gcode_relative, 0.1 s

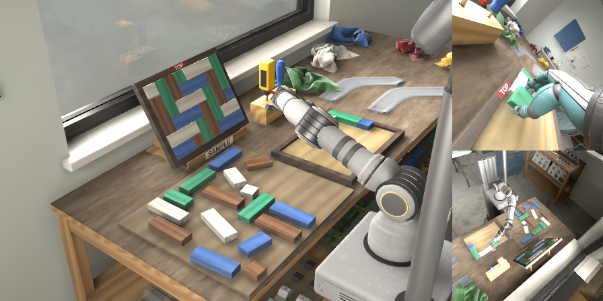R 543 -374 69, -6 -27 -96, 0 -96 27, 36, tips 13 15 104, 18 64 105, 3 64 105. Base. Camera -294 1040 959, 55 -65 -52, -78 -63 -3

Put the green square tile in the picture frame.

G91 G1 X0.0 Y0.0 Z0.0 A0.0 B0.0 C0.0 S21.7
